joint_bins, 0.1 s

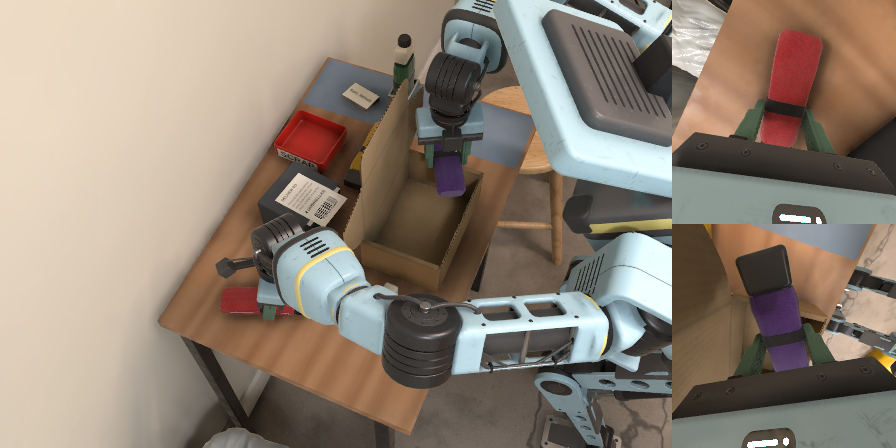R joints 145 13 -94 98 -72 88 -31, 458 6 890, -1 -1 -100, -90 -44 1, 51. L joints -35 142 54 74 102 -64 51, 672 339 779, 19 8 -98, 34 -94 -1, 51. Torso joints 260. Base. Camera 251 804 1944, 27 -47 -84, -91 -40 -7

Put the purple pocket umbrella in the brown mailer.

131 113 124 111 133 125 144 96 128 128 128 128 128 128 128 96 127 128 128 128
